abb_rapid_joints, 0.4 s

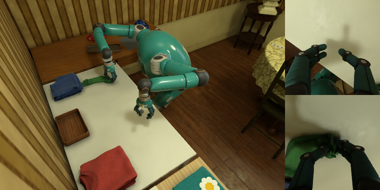R joints 130 40 -85 110 99 -80 -40, 408 25 20, -1 0 -100, -73 68 1, 9, tips 0 -13 145, 12 12 147, -12 14 147. L joints 116 142 -82 125 -70 90 -22, 285 500 102, 0 -1 -100, 85 -52 1, 30, tips 0 24 146, 12 -23 146, -12 -23 147. Torso joints 315. Base. Camera 492 1160 958, -20 -68 -71, -96 29 -1
T_ROB_R: MoveAbsJ [129.5,40.5,-85.0,110.4,99.1,-80.3,-40.0], vmax, fine, tool0;
T_ROB_R: g_MoveTo 8.5;
T_ROB_R: Set_thumb [0.0,-12.6,145.4];
T_ROB_R: Set_index [11.5,12.3,146.8];
T_ROB_R: Set_middle [-11.5,13.7,146.5];
T_ROB_L: MoveAbsJ [116.5,142.1,-82.1,124.6,-70.2,89.9,-22.0], vmax, fine, tool0;
T_ROB_L: g_MoveTo 30.1;
T_ROB_L: Set_thumb [0.0,24.3,145.6];
T_ROB_L: Set_index [11.5,-22.9,146.2];
T_ROB_L: Set_middle [-11.5,-22.9,146.5];
Set_torso [314.5];
Set_base [0.0,0.0,0.0];

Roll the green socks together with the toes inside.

T_ROB_R: MoveAbsJ [125.6,44.4,-82.2,108.5,103.2,-78.1,-46.8], vmax, fine, tool0;
T_ROB_R: g_MoveTo 7.5;
T_ROB_R: Set_thumb [0.0,-13.2,145.3];
T_ROB_R: Set_index [11.5,11.4,146.8];
T_ROB_R: Set_middle [-11.5,11.3,146.4];
T_ROB_L: g_MoveTo 30.3;
T_ROB_L: Set_thumb [0.0,23.7,145.1];
T_ROB_L: Set_index [11.5,-23.2,146.3];
T_ROB_L: Set_middle [-11.5,-23.3,146.6];
Set_base [0.1,0.1,0.0];
